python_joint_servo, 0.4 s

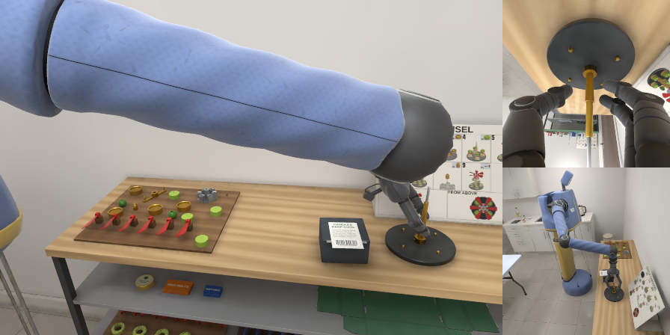R joints 58 53 -68 71 -78 -52 87, 838 -713 80, 14 -56 -82, 97 24 0, 50, tips 0 -36 177, 15 38 178, -15 35 178. Torso joints 902. Base. Camera -92 -703 638, 80 43 -41, 45 -89 -5
arm.servo_j([1.012, 0.927, -1.180, 1.235, -1.358, -0.901, 1.526])
arm.gripper.move(0.050)
arm.move_thumb(0.000, -0.036, 0.177)
arm.move_index(0.015, 0.038, 0.178)
arm.move_middle(-0.015, 0.035, 0.178)
torso.move(0.902)
base.move(0.000, 0.000, 0.000)

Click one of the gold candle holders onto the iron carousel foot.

arm.servo_j([1.017, 0.929, -1.178, 1.239, -1.368, -0.901, 1.530])
arm.gripper.move(0.054)
arm.move_thumb(0.000, -0.039, 0.177)
arm.move_index(0.015, 0.037, 0.178)
arm.move_middle(-0.015, 0.038, 0.178)
